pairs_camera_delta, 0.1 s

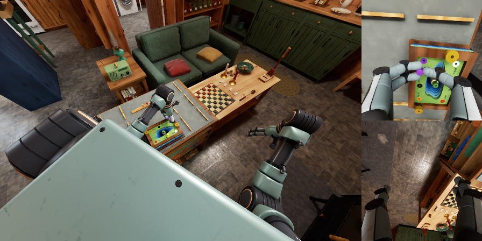R 427 100 621, 8 41 91, -85 -45 28, 126, tips 0 -75 146, 12 74 147, -12 74 147. L -77 -9 791, 0 53 85, 56 70 -44, 1, tips 0 10 129, 12 -8 130, -12 -9 130. Base. Head 32 58. Camera 757, 0 -53 -85

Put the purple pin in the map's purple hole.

R: thumb thumb_x=+0 thumb_y=+0 thumb_z=+0 index index_x=+0 index_y=+0 index_z=+0 middle middle_x=+0 middle_y=+0 middle_z=+0 | L: position x=+1 y=+1 z=+0 grip=-1 thumb thumb_x=+0 thumb_y=-2 thumb_z=-1 index index_x=+0 index_y=+1 index_z=-1 middle middle_x=+0 middle_y=+3 middle_z=-2 | base forward=+0 left=+0 turn_left=+0.0
